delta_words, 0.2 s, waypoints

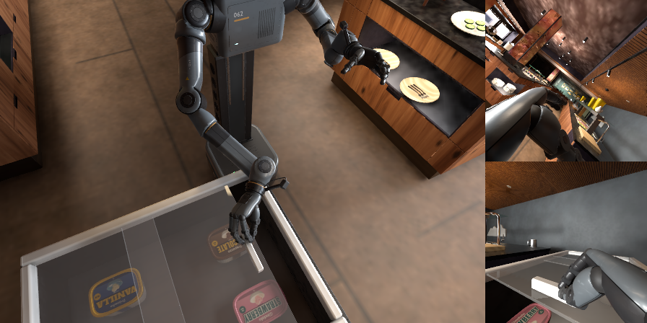R 20 824 285, 10 67 -74, -74 -44 -51, 2, tips 17 38 123, 24 47 122, 6 65 125, -14 59 122. L 389 572 743, -42 6 -91, -87 25 42, 96, tips 17 13 122, 29 -106 123, 6 -107 125, -18 -107 121. Camera 1757, 0 82 57, 100 0 0

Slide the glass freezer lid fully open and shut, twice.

R right 50 down 1 away 23 tipaway 0 close 2t503526488i499489495m500487494r501492497 L right 1 tipaway 0
